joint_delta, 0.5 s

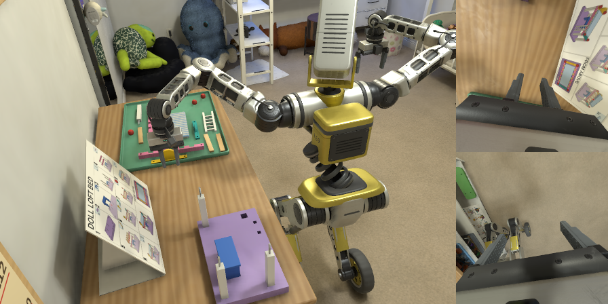R joints -5 115 27 116 -58 97 -145, 320 -338 220, 0 0 -100, 0 -100 0, 110. L joints 118 35 66 106 66 88 32, 14 584 165, -3 0 -100, 2 100 0, 35. Torso joints 237. Base. Camera -983 568 913, 79 -15 -60, -24 -97 -8

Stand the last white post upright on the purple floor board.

L413433656375568491719500 B500500500
